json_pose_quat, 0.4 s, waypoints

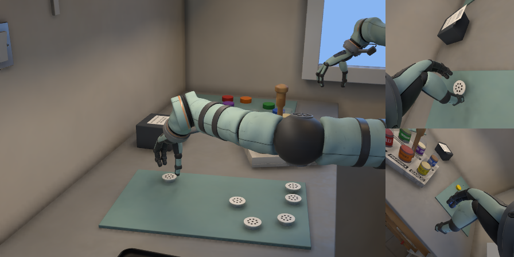R 631 -239 147, 0 0 -100, 80 61 0, 54, tips 13 6 105, 20 72 105, 5 73 105. L 690 436 48, 1 -1 -100, -99 13 -1, 54, tips 13 -6 104, 20 -73 105, 6 -73 106. Base. Camera -95 1113 530, 67 -65 -35, -70 -72 -1
{"right": {"position": [0.631, -0.239, 0.147], "rotation": [0.001, 0.444, 0.896, 0.001], "gripper": 0.054, "thumb": [0.013, 0.006, 0.105], "index": [0.020, 0.072, 0.105], "middle": [0.005, 0.073, 0.105]}, "left": {"position": [0.690, 0.436, 0.048], "rotation": [0.002, -0.660, 0.751, -0.007], "gripper": 0.054, "thumb": [0.013, -0.006, 0.104], "index": [0.020, -0.073, 0.105], "middle": [0.006, -0.073, 0.106]}, "base": [0.000, 0.000, 0.000]}

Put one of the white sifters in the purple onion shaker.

{"right": {"rotation": [0.001, 0.444, 0.896, 0.002], "gripper": 0.055, "thumb": [0.013, 0.005, 0.105]}, "left": {"position": [0.690, 0.435, 0.024], "gripper": 0.043, "thumb": [0.013, -0.017, 0.104], "index": [0.020, -0.066, 0.105], "middle": [0.006, -0.067, 0.105]}, "base": [0.000, 0.000, 0.001]}
